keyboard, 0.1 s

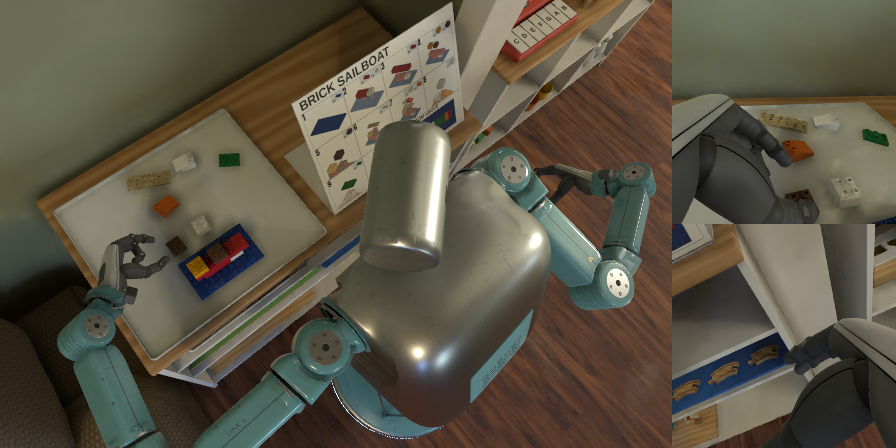R 555 1085 504, -75 55 -37, -15 40 91, 96, tips 15 -12 123, 21 106 124, 4 106 125. L -302 947 297, 59 64 49, 64 -1 -77, 22, tips 15 -21 124, 15 -73 126, 6 -44 74. Base. Camera 1823, 5 93 36, 100 -6 0

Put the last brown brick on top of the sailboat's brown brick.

L> a1 f9 w4 q1
